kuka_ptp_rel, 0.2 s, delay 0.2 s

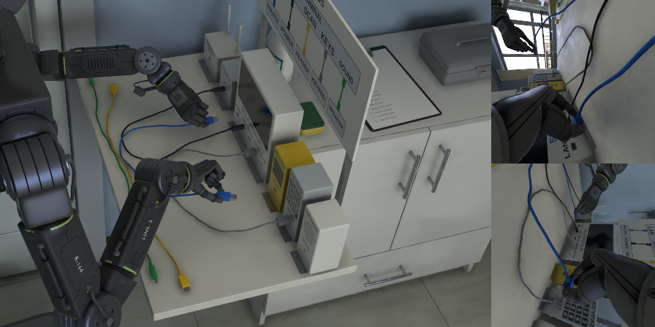R joints 3 24 -32 129 -2 -66 -30, 464 -115 970, 60 -37 -71, 52 85 0, 5, tips 13 26 104, 13 51 105, 5 38 53, -9 35 47, -18 35 43. L joints 15 31 -21 90 72 -50 -107, 557 178 896, 71 -7 -70, 10 100 0, 6, tips 13 -26 105, 13 -51 106, 6 -38 53, -9 -36 47, -18 -35 43. Torso joints 826. Base. Camera -84 -1143 2263, 35 60 -72, 90 -42 9

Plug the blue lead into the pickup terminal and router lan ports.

R: GRIP(0.0)
L: PTP_REL {A1 2.61, A2 -1.08, A3 -0.50, A4 -3.24, A5 0.58, A6 -0.55, A7 -1.25}
L: GRIP(0.0)
